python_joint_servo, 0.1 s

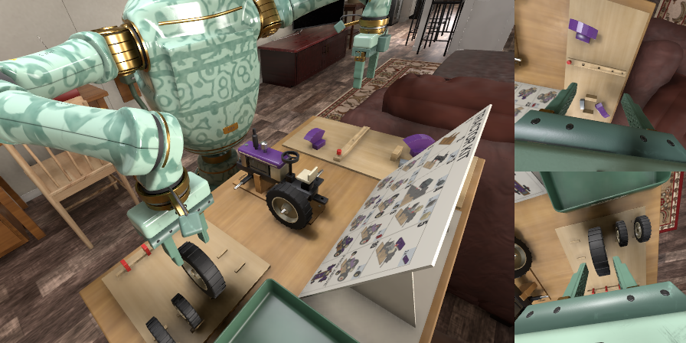R joints 105 54 -103 91 -117 98 -4, 529 -335 139, 0 0 -100, 17 -99 0, 46. L joints 128 62 -114 116 136 -105 94, 435 301 226, 0 0 -100, -17 99 0, 81. Torso joints 295. Base. Camera 829 -388 498, -65 45 -61, 63 77 -9
right.servo_j([1.825, 0.949, -1.792, 1.585, -2.038, 1.716, -0.070])
right.gripper.move(0.046)
left.servo_j([2.240, 1.080, -1.990, 2.021, 2.376, -1.828, 1.632])
left.gripper.move(0.081)
torso.move(0.295)
base.move(0.000, 0.000, 0.000)

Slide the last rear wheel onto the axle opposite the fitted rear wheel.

right.servo_j([1.776, 0.943, -1.789, 1.575, -2.044, 1.669, -0.043])
